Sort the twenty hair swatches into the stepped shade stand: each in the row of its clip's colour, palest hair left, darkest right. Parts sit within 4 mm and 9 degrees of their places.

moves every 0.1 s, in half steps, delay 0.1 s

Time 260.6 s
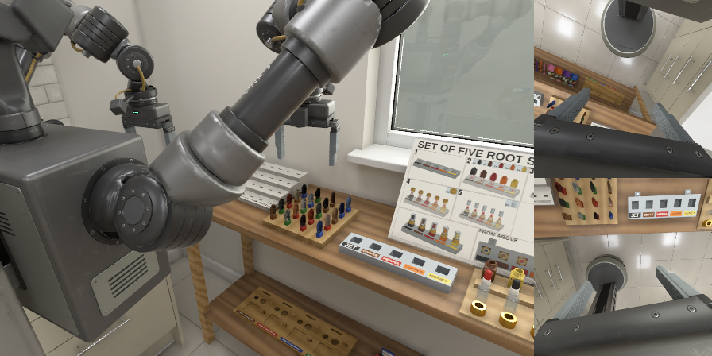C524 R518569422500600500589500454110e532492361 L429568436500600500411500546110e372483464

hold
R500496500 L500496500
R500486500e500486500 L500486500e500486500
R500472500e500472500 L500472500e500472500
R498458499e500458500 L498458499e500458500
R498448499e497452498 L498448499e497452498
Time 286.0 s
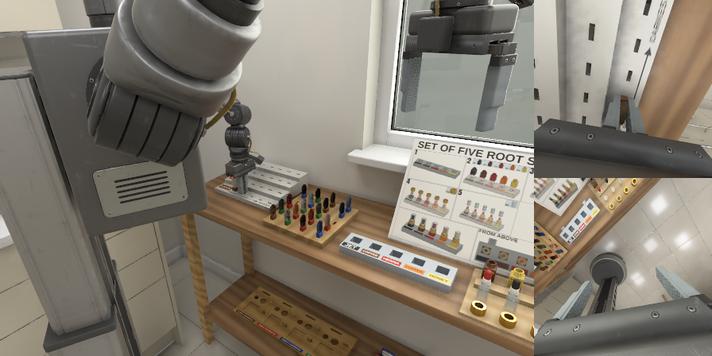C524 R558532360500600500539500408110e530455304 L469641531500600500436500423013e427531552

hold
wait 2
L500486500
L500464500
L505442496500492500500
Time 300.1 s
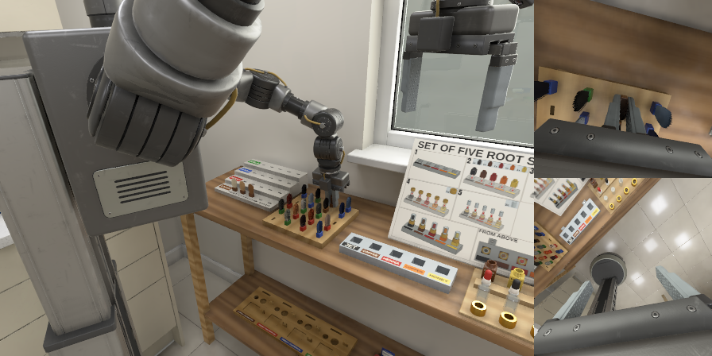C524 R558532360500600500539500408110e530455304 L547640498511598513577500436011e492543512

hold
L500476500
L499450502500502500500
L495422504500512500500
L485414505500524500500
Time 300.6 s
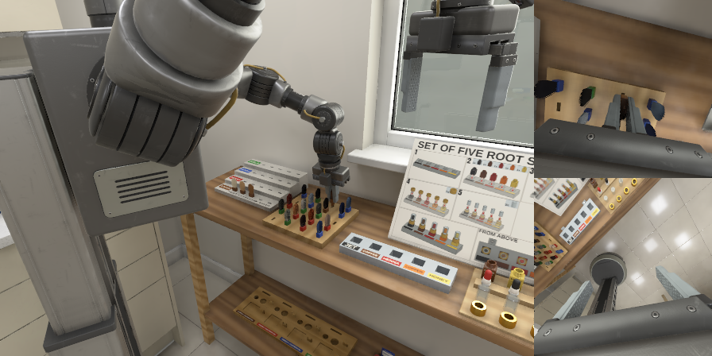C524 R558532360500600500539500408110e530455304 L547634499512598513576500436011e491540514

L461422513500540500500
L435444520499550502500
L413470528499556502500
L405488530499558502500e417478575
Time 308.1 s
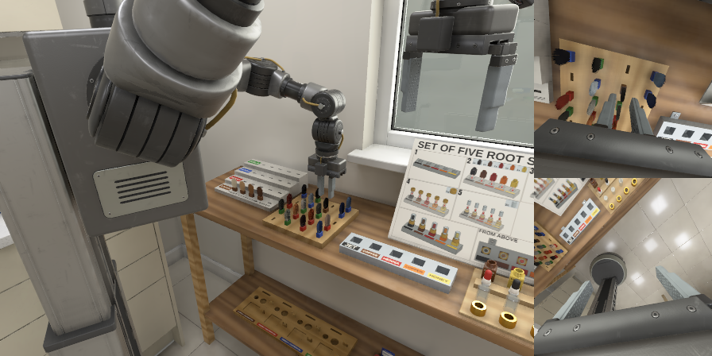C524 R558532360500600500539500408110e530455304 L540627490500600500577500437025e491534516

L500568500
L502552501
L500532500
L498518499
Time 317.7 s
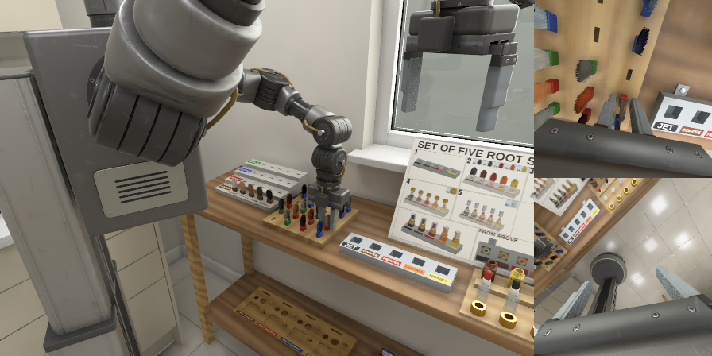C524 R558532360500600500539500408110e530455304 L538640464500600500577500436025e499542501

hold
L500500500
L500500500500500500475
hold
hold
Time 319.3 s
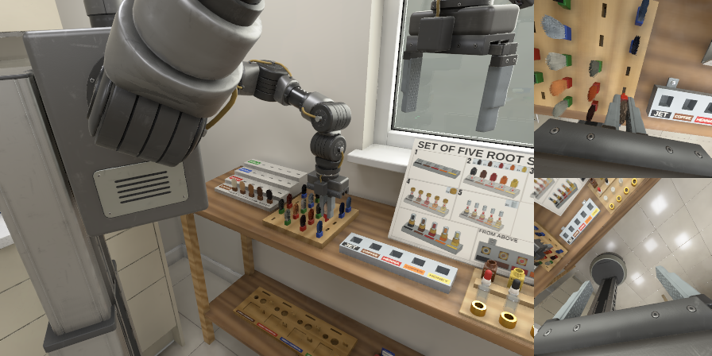C524 R558532360500600500539500408110e530455304 L537628465501600500573500432011e499534505

L432464585499542502500e451432580
L428482591499542502500
L424494594499542502500
L425496592500542500500
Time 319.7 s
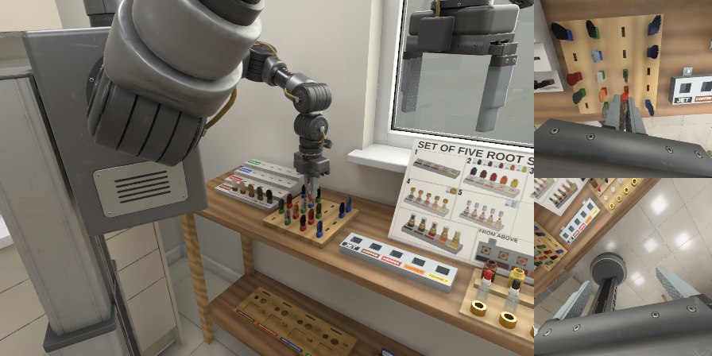C524 R558532360500600500539500408110e530455304 L525619479501600500553500415011e490523520

L424496594500542500500
L425496592500542500500
L428496591500542500500
L426496593502542501500
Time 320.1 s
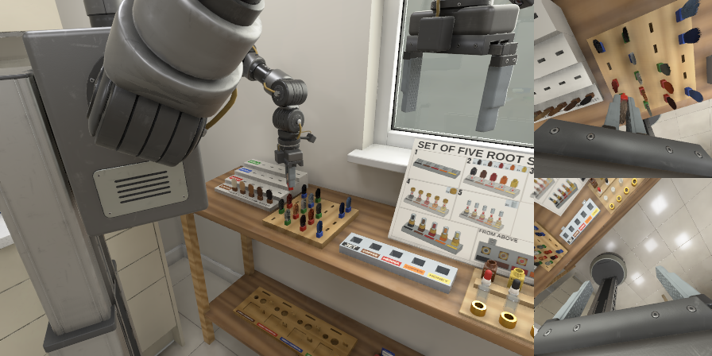C524 R558532360500600500539500408110e530455304 L511618498501600500527500404011e473520536

L425496592501542503500
L425496592501542503500
L426496590500542500500
L428496591500542500500
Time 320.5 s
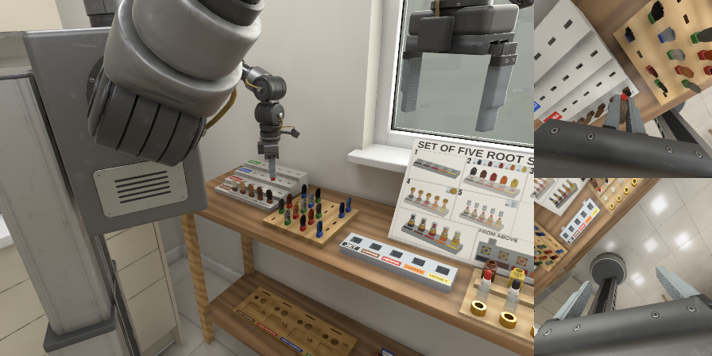C524 R558532360500600500539500408110e530455304 L496618516500600500498500400011e453518546

L426496590500542500500
L428496591500542500500
L431500586500542500500
L439504577502542501500
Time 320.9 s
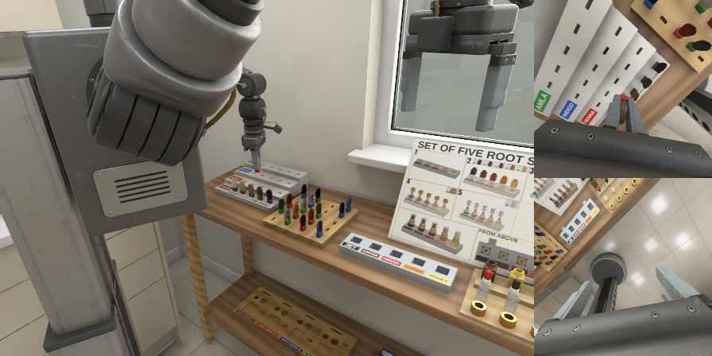C524 R558532360500600500539500408110e530455304 L482617534500600500470500405011e432517552

L450506563502542501500
L462508549502540501500
L475510532500532500500
L485510519500522500500
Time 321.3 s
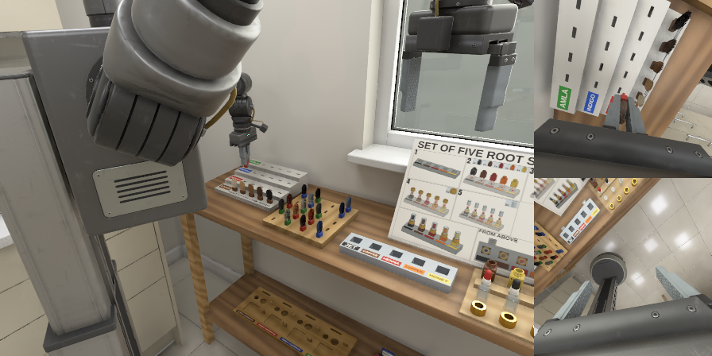C524 R558532360500600500539500408110e530455304 L471618547500600500444500417011e419518553

L493506507500512500500
L496504502
L500502500
hold
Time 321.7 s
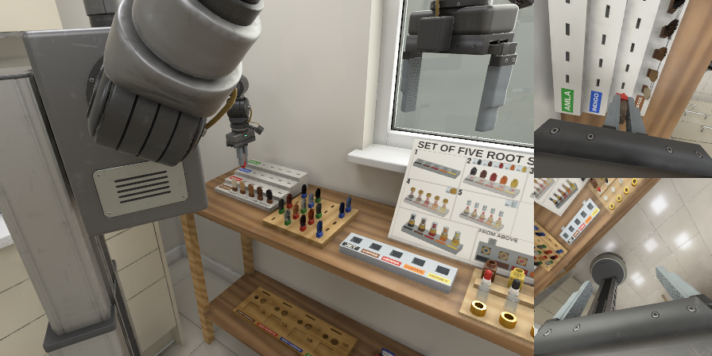C524 R558532360500600500539500408110e530455304 L469619550500600500436500423011e417519553

hold
hold
L501528498
L501556498
L498570499e520538498
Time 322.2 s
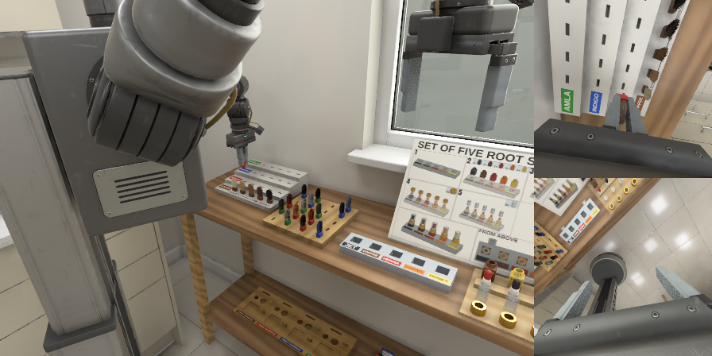C524 R558532360500600500539500408110e530455304 L469621550500600500436500423011e418519553

L500560500501500498500
L500546500
L500532500
L498522499
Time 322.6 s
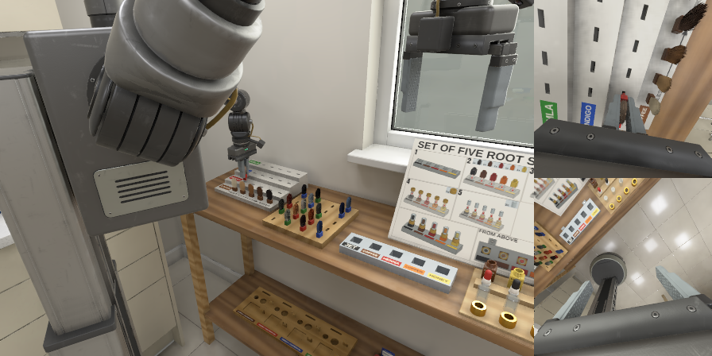C524 R558532360500600500539500408110e530455304 L469633550500600500436500423011e422526553

L500516500
L501510498
hold
hold
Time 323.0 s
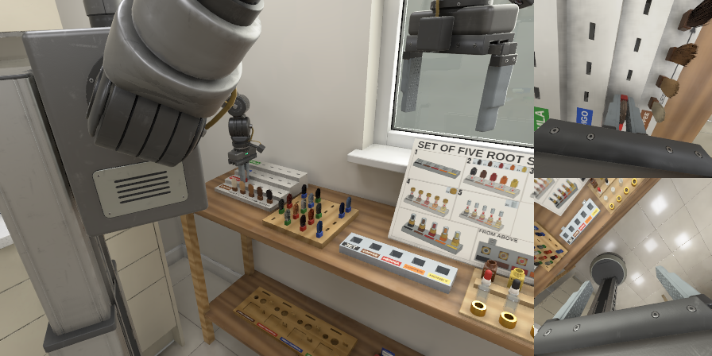C524 R558532360500600500539500408110e530455304 L469637550500600500436500423011e423527553

L500500500
hold
L500500500500500500514
hold
hold
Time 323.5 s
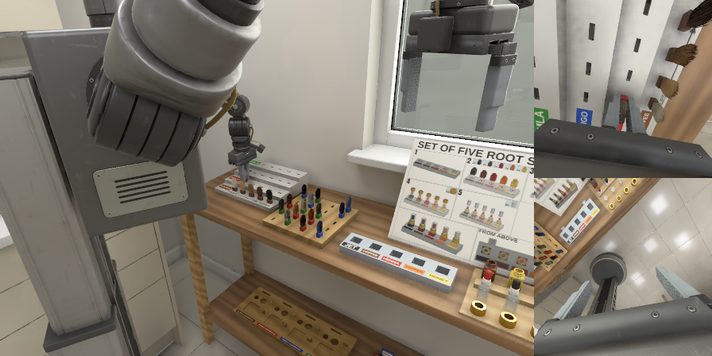C524 R558532360500600500539500408110e530455304 L469637550500600500436500423019e423527553

hold
L500486500
L500464500
L504440493500494500500
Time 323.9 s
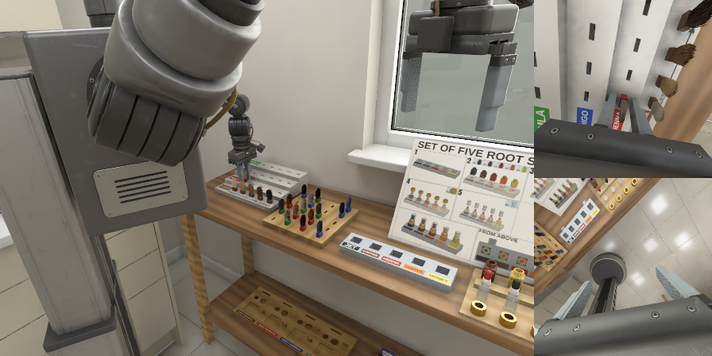C524 R558532360500600500539500408110e530455304 L469635550500600500436500423025e422527553

L508424484500482500500
L524428463500466500500
L542450441500454500500
L555478421499446502500
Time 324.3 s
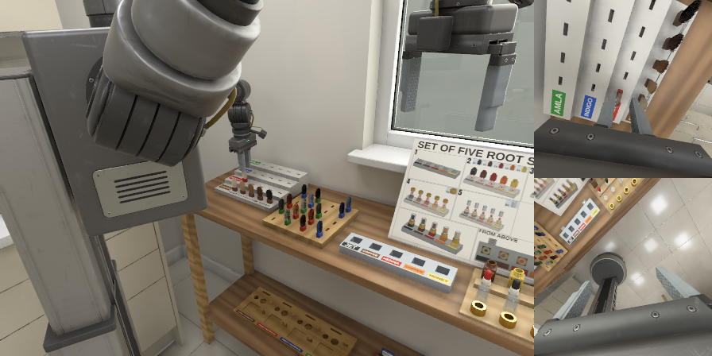C524 R558532360500600500539500408110e530455304 L472622545501600500448501414025e419522553

L560496413499442502500
L563504409499440502500e590502489
L561506411500442500500
L560504413500442500500
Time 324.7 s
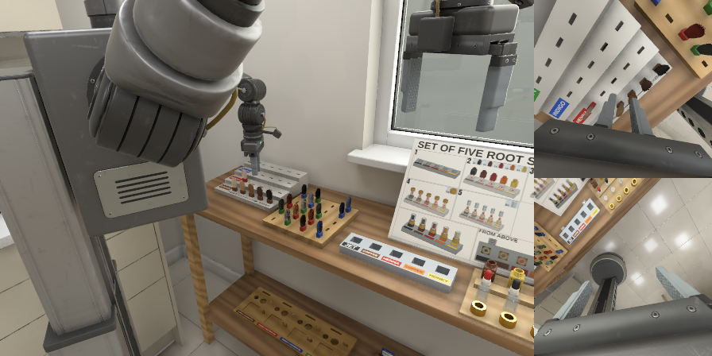C524 R558532360500600500539500408110e529455304 L484621528500600500485500401025e434523552

L559504412500442500500
L560504413500442500500
L560504413500442500500
L561506411498442499500
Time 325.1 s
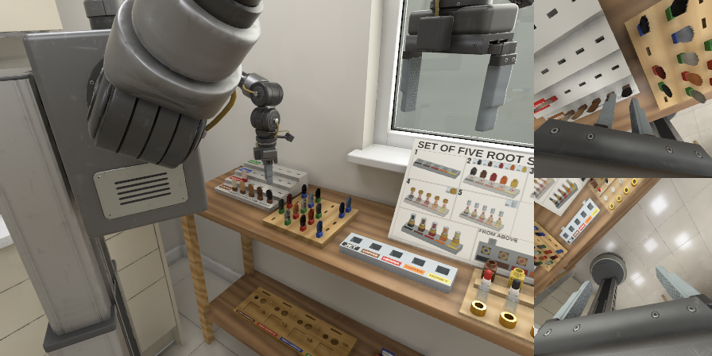C524 R558532360500600500539500408110e529455304 L496622511500600501524501403025e453525546

L560506410498442499500
L558508413500442500500e588514444
L553510420500442500500
L547512430500448500500
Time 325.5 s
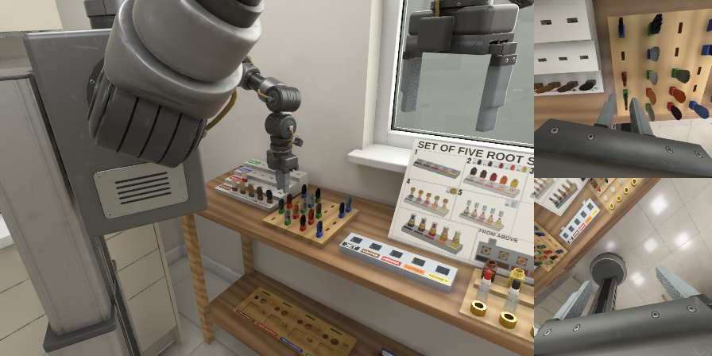C524 R558532360500600500539500408110e529455304 L507623494500600500559500420025e470529537

L538514444500460500500
L527512461501476498500
L516512475
L509510487
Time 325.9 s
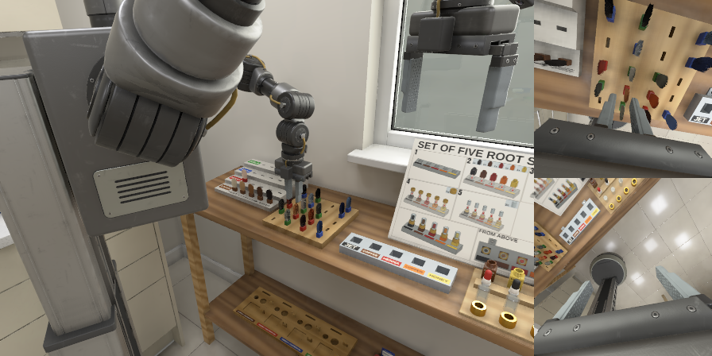C524 R558532360500600500539500408110e530455304 L514626483500600501577501436025e481532527

L505506496
hold
hold
hold
hold
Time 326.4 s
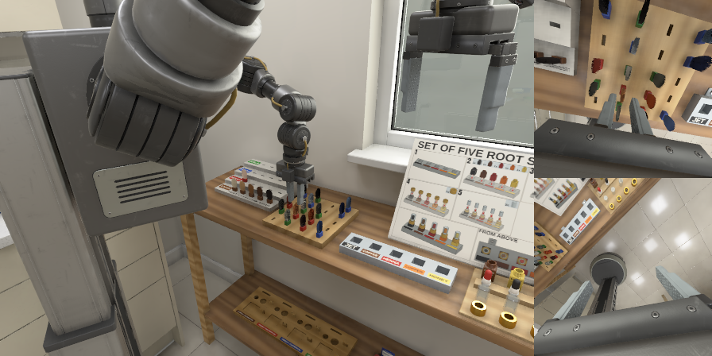C524 R558532360500600500539500408110e530455304 L515627482500600501577500436025e482533526

L500530500
L500558500
L497568501499500502500
L499550502
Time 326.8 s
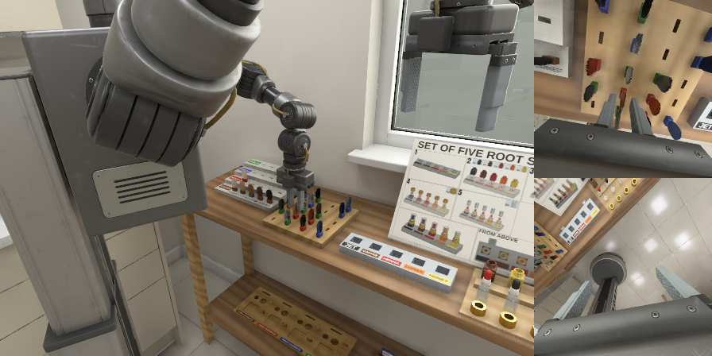C524 R558532360500600500539500408110e530455304 L515636482500600500577500436025e482539525

L499532502
L498518499
L500508500
hold
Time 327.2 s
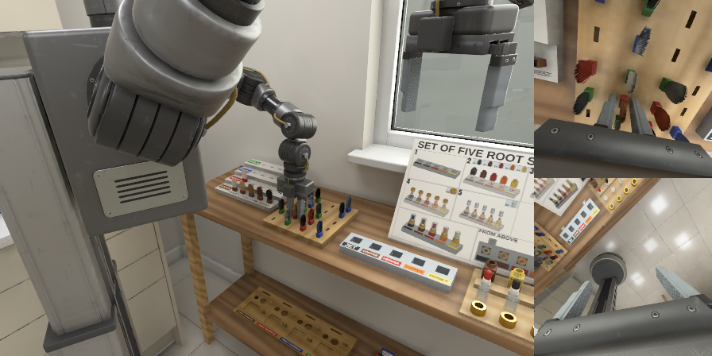C524 R558532360500600500539500408110e530455304 L515640482500600500577500437025e482542524

hold
L500500500500500500475
hold
hold
hold
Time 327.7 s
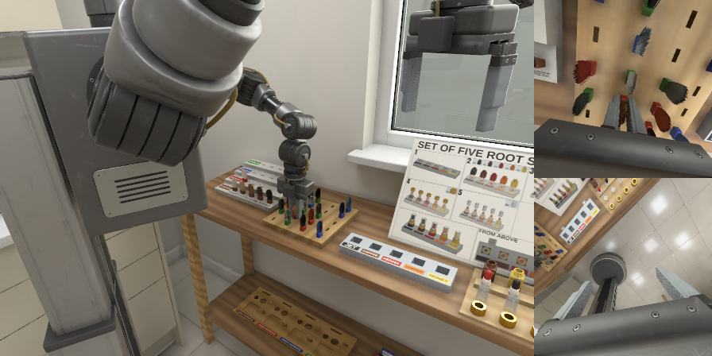C524 R558532360500600500539500408110e530455304 L515640482500600500577500437011e482543524

hold
hold
L500478500
L499452502500502500500
L497424505500512500500e502440515
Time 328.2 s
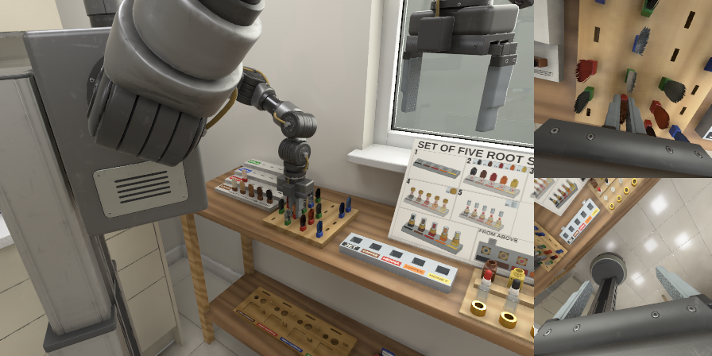C524 R558532360500600500539500408110e530455304 L515638482500600500577500436011e482542524

L491412513500526500500e491432525
L475420539500540500500e470434540
L459438564499550502500
L446464584499556502500
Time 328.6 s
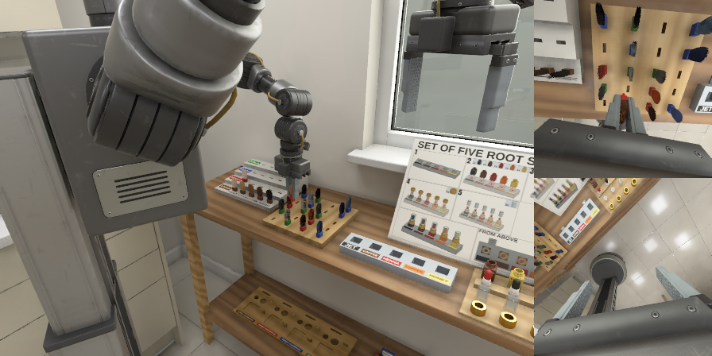C524 R558532360500600500539500408110e530455304 L512622487500600500563500422011e480530529

L442480591500558500500
L439492596500558500500
L440494594500558500500
L441494596502558501500
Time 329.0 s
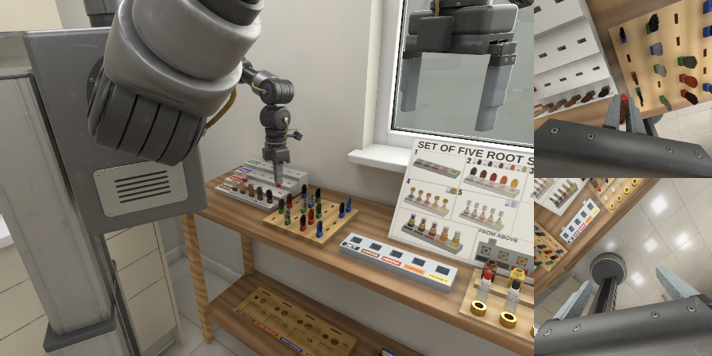C524 R558532360500600500539500408110e530455304 L499618508500600500524500403011e458524544

L443492594502558501500
L440494594500558500500e409480532
L441496593500558500500
L444498588500558500500
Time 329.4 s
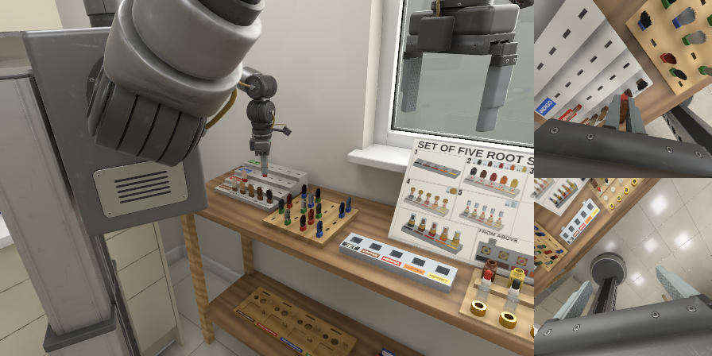C524 R558532360500600500539500408110e530455304 L489617524500600500489500401011e445521549

L448500581500558500500
L457506567502558501500
L468508553502556501500
L480508535500546500500
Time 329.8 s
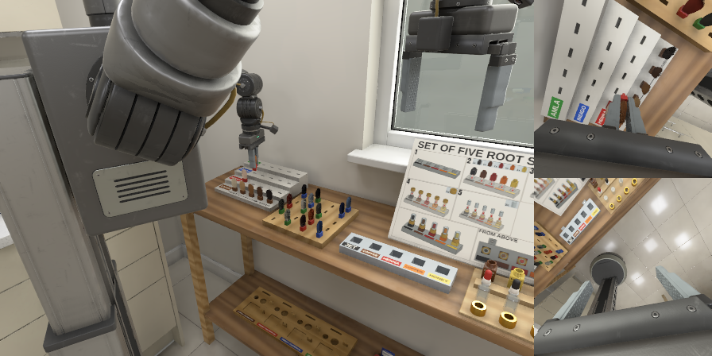C524 R558532360500600500539500408110e530455304 L479618540500600500448500415011e428520553

L489508521500532500500
L495506508500516500500
L498504503
hold
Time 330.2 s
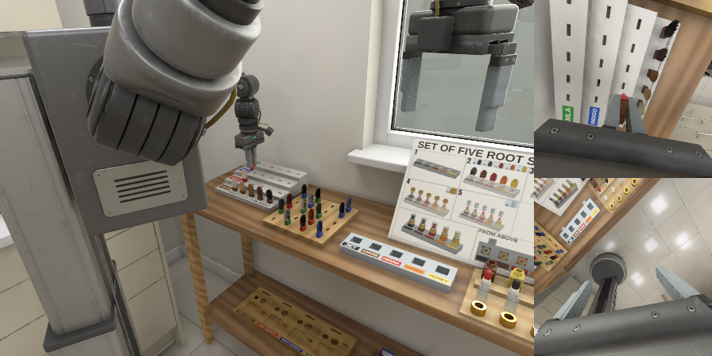C524 R558532360500600500539500408110e530455304 L478619543500600500436500423011e426520553

hold
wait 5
L499530497
L499558497
L499572497
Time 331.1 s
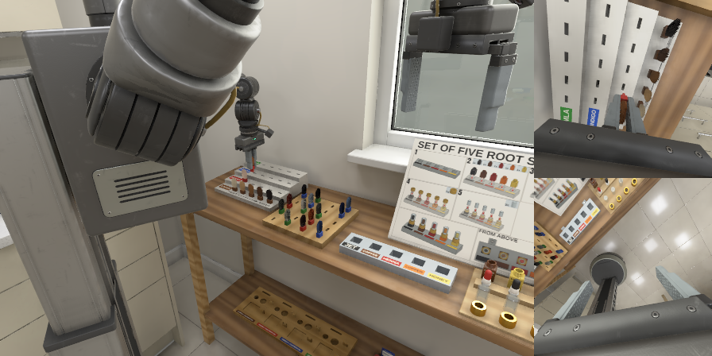C524 R558532360500600500539500408110e530455304 L478623542500600500436500423011e426521553

L502560501
L500546500
L500530500
L500522500e508508498
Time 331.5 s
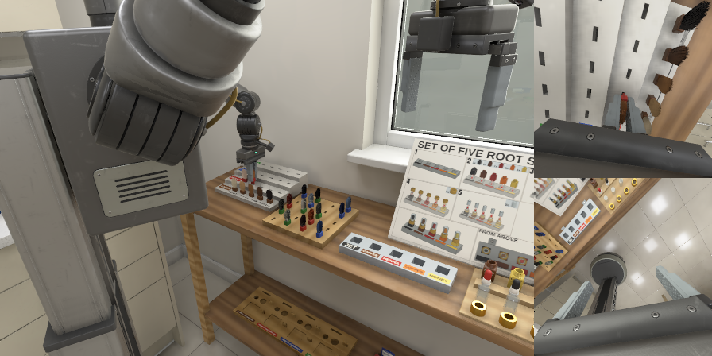C524 R558532360500600500539500408110e530455304 L478634542500600500436500423011e430527552

L500516500e506502499
L500510500
L500504500
hold
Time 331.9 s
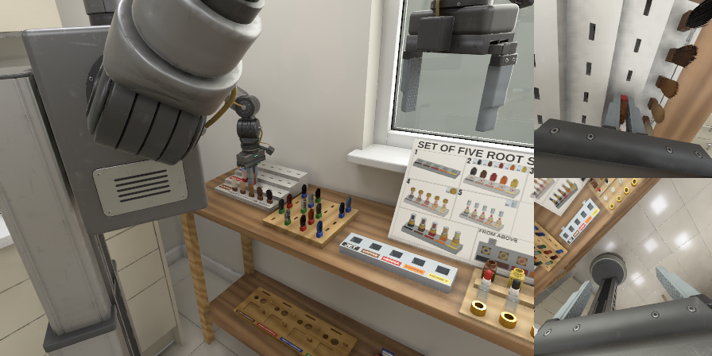C524 R558532360500600500539500408110e530455304 L478637543500600500436500423011e432528552

hold
L498500499500502500514
hold
L500500500500500500500
hold
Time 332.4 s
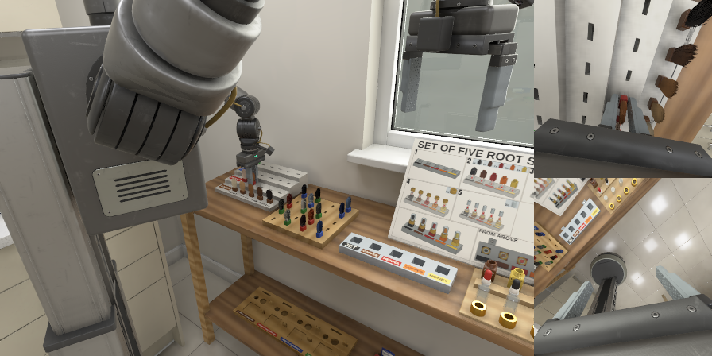C524 R558532360500600500539500408110e530455304 L478637542500600500435500424024e431528552

hold
hold
L500488500
L500466500
L503440495500494500500
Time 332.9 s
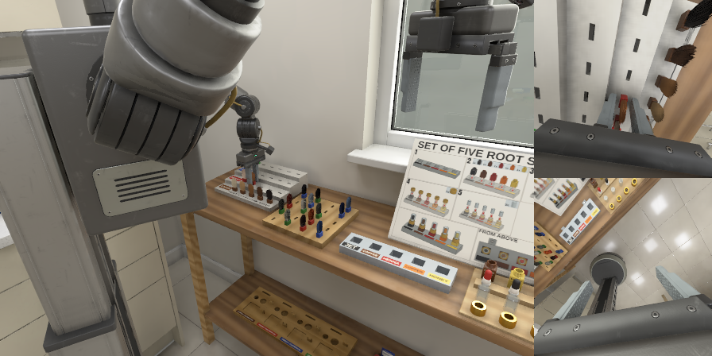C524 R558532360500600500539500408110e530455304 L478636542500600500436500423025e431528552

L511422483500482500500
L526428462500468500500
L544450438500454500500
L557478418499446502500e577492487
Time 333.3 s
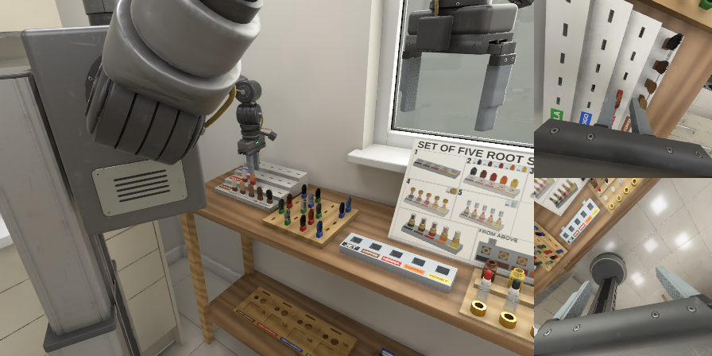C524 R558531360500600500539500408110e530455304 L481622538501600500448501415025e429523553

L565494409499442502500
L565502409500442500500
L565504409500442500500
L564506408500442500500
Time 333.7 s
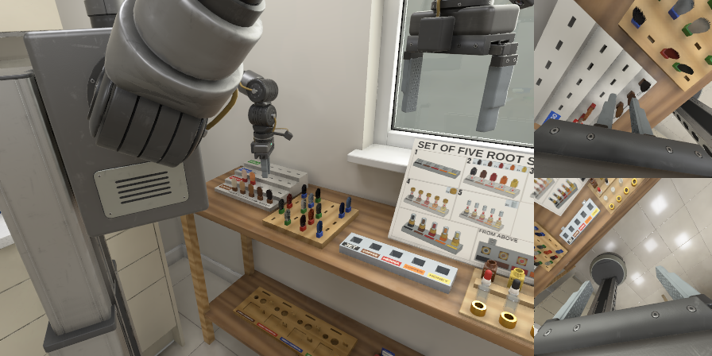C524 R558532360500600500539500408110e529455304 L493621520500600500484500401025e445523549

L564506408500440500500
L564506408500440500500
L564504410500442500500e592514445
L565506409500442500500e587514442
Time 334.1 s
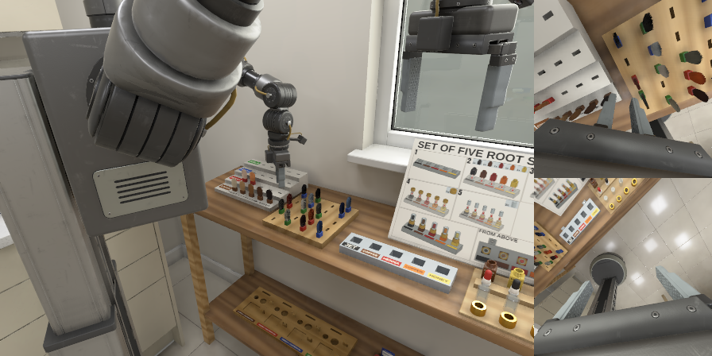C524 R558532360500600500539500408110e530455304 L506622502500600500525500403025e464526541

L564504410500442500500e583514437
L560508410498442499500e578512433
L555510417500442500500e576502430
L551512428501450498500e561502437
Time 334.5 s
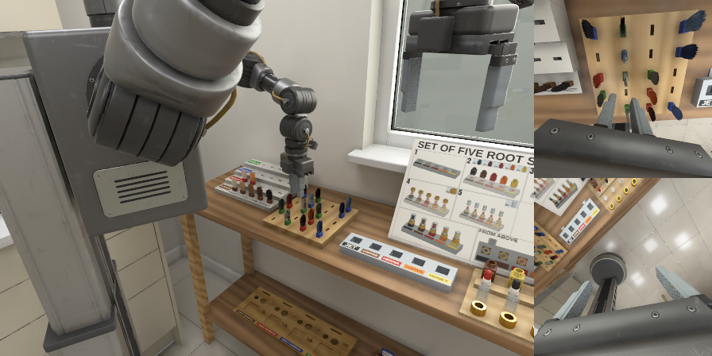C524 R558532360500600500539500408110e530455304 L518623484500600500560500420025e481529528

L541512443501462498500
L529514459500476500500
L518514476
L510510488
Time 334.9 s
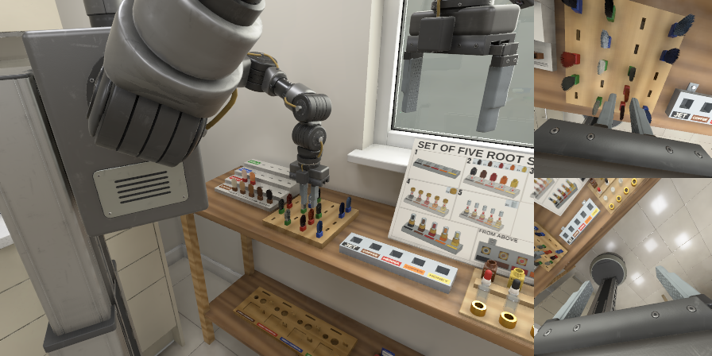C524 R558532360500600500539500408110e530455304 L526626473499600500577501437025e492531516

hold
hold
hold
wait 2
L500530500
